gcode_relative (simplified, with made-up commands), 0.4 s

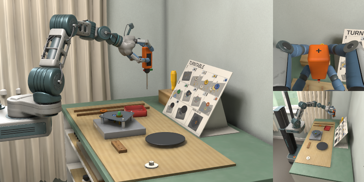R 693 179 294, 90 9 -43, -23 -73 -64, 58, tips 0 -38 156, 39 0 157, 0 39 157, -37 0 157. Base. Camera -41 -1891 578, 30 93 -21, 95 -32 -2

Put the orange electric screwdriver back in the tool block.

G91 G1 X72.6 Y58.0 Z-2.3 A-0.1 B0.2 C-4.9 S43.5
